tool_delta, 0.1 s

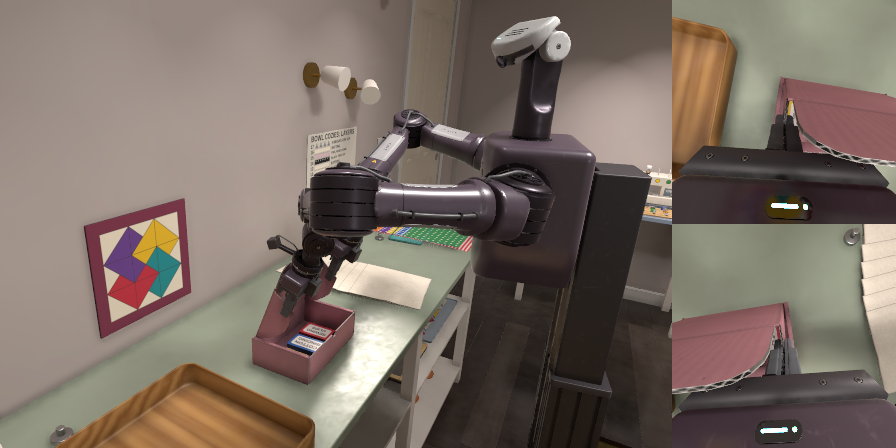R 6 524 1116, -32 93 17, 52 3 86, 2. L -93 525 922, -33 93 16, 40 -2 92, 2. Base. Camera 1517, 1 32 95, 100 -4 0

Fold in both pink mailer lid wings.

R484502507501515500498 L484499508498514500498
